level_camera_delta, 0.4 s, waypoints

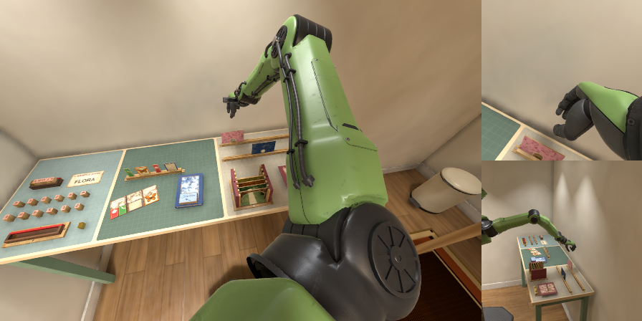R -46 468 702, -22 96 15, -19 -19 96, 18, tips 15 30 124, 24 63 125, 6 64 125, -10 40 66. Base. Head -43 49. Camera 673, 0 76 66, 100 0 0

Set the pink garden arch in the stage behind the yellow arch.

R501602501500500499501t500499500m500500500r500500500 B500500500
